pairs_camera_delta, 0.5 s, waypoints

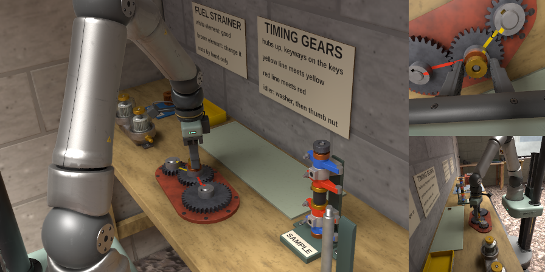R -25 59 1245, 8 88 47, -10 -47 88, 38. Camera 701, -8 -88 -47

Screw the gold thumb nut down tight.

position x=-1 y=+0 z=+0 rotation rx=-5.1 ry=-52.9 rz=-28.1
